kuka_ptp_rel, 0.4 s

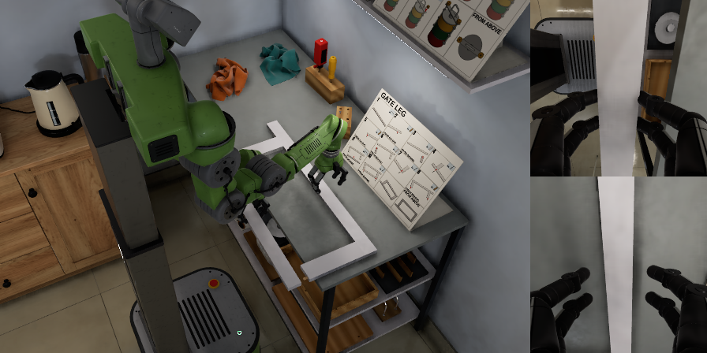R joints -18 6 60 27 38 -114 57, 548 -43 68, 0 0 -100, 100 -2 0, 67, tips 18 -41 146, 18 42 146, -18 42 146, -18 -42 146. L joints -49 -44 63 77 41 -120 -92, 267 -14 25, 0 0 -100, 100 -2 0, 38, tips 18 26 145, 18 -28 145, -18 -27 145, -18 27 145. Torso joints 737. Base. Camera -215 -1082 1463, 31 61 -73, 89 -46 -1

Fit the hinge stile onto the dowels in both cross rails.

R: PTP_REL {A1 -0.26, A2 2.54, A3 -7.17, A4 -0.73, A5 -4.13, A6 7.35, A7 -3.39}
R: GRIP(38.6)
R: SET_thumb({thumb_x 0.0, thumb_y 8.9, thumb_z -1.0})
R: SET_index({index_x 0.0, index_y -12.6, index_z -1.5})
R: SET_middle({middle_x 0.0, middle_y -12.7, middle_z -1.5})
R: SET_ring({ring_x 0.0, ring_y 12.7, ring_z -1.5})
L: PTP_REL {A1 -0.04, A2 -0.05, A3 0.00, A4 0.05, A5 -0.02, A6 0.02, A7 0.03}
L: GRIP(23.1)
